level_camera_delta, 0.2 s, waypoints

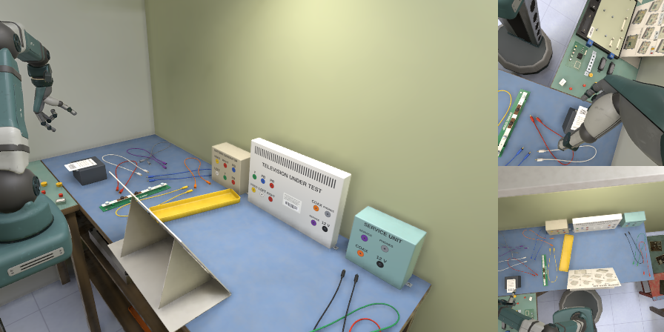R -673 393 1135, 53 79 29, -74 60 -29, 57, tips 15 -4 124, 15 93 124, 6 43 74. Base. Camera 720, 2 43 90, 100 -5 0

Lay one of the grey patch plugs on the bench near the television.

R514510513505517502484t500511494i501487486m500500500 B500500500
